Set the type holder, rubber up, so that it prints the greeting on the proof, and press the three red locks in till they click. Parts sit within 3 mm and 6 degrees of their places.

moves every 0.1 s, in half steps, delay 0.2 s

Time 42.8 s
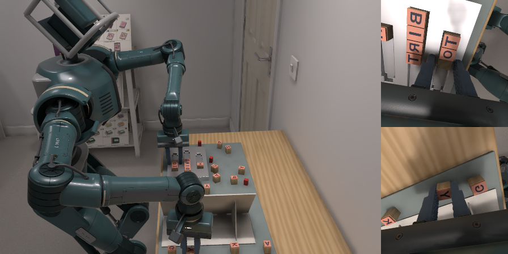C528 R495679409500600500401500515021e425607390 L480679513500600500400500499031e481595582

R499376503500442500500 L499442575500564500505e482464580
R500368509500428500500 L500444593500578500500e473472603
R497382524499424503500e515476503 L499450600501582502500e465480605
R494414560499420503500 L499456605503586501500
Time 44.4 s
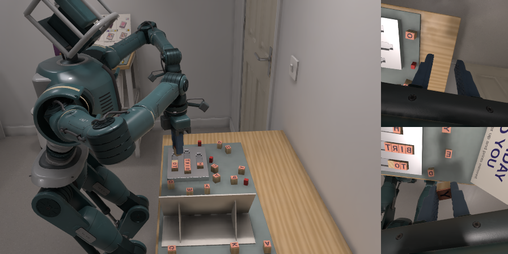C528 R486642480500600499551499414021e460589410 L480651571500600500504500600036e451588640

R488572597503422501500e568524577
R489576594503422501500e563530584
R490576592502424499500
R492570582502432499500
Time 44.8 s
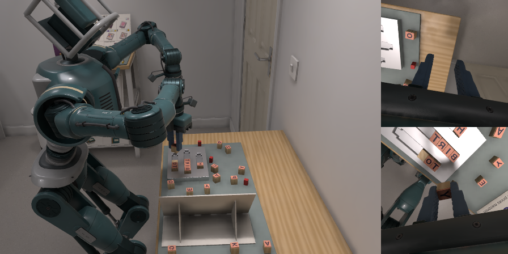C528 R483656502499600499591500458021e475593428 L480651570500600500504500600036e451588640

R492556566502444499500
R496538543502462499500
R499520523502482499500
R500506509502494499500
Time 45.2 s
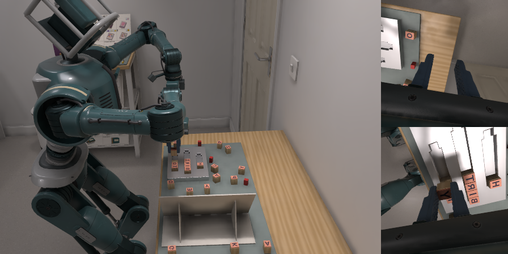C528 R481668515500600499600500498021e482599441 L480651570500600500504500600036e451588640

hold
hold
R502516499
R501530497
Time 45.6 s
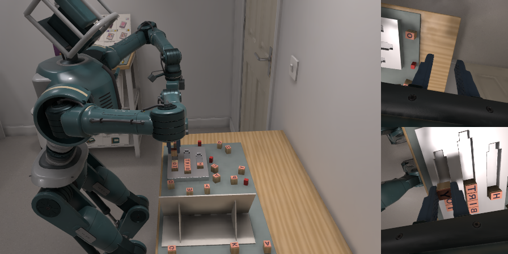C528 R481670517500600500600500503021e483600444 L480651570500600500504500600036e451588640

R501532497
R502526499
R502522499
R500518496
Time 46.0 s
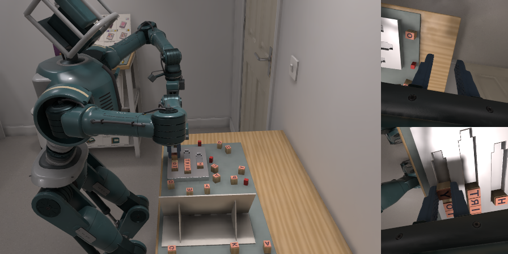C528 R481676517500600500600500503021e483604444 L480651570500600500504500600036e451588640

R500512496
R499506498501500502510
hold
hold
